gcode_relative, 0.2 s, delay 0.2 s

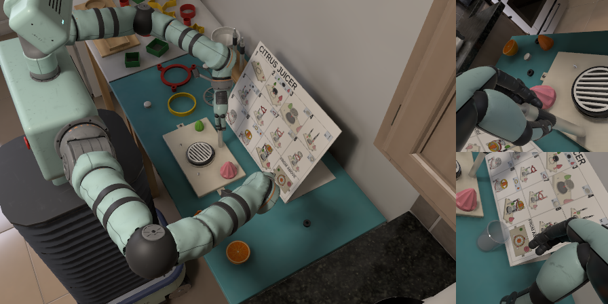R 393 -397 992, 0 1 -100, 76 65 0, 65, tips 12 0 104, 17 78 106, 4 78 105. L 435 -81 933, 1 1 -100, 42 91 2, 16, tips 14 -26 104, 18 -55 105, 3 -54 105. Base. Camera 33 -878 1999, 28 52 -81, 88 -48 -1

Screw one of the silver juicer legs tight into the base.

T1 G91 G1 X0.0 Y0.0 Z0.0 A0.0 B0.0 C0.0 S65.2
T2 G91 G1 X-1.1 Y-0.6 Z0.5 A-0.1 B-0.3 C23.0 S19.2
